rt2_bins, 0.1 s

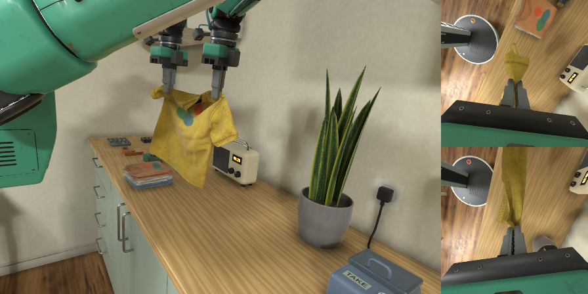R 518 -48 399, 0 10 -100, 88 47 4, 2. L 463 149 395, 0 3 -100, 96 28 1, 4. Camera 135 -647 436, 55 80 -25, 83 -55 8

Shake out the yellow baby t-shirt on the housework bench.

0 134 134 127 130 126 136 255 125 131 128 128 128 137 251
